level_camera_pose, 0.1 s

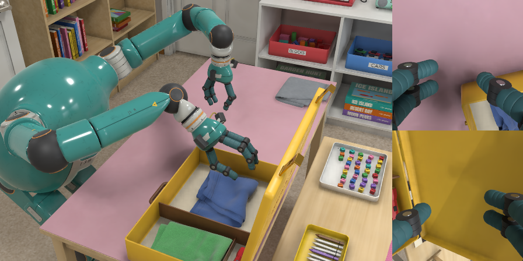R 99 707 845, 69 64 -33, 58 -77 -27, 53, tips 0 -36 146, 12 35 147, -12 35 147. L 66 799 1291, -1 100 0, 72 1 -70, 39, tips 0 28 146, 12 -28 147, -12 -27 146. Base. Camera 978, -1 58 82, 100 1 0
R525677461569564467558423473053t500500500i500500500m500500500 L516700573499600500572501430039t500500500i500500500m500500500 B500500500

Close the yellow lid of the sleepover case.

R529670461572561466555421474054 L516700573499600500572501430038m500499500
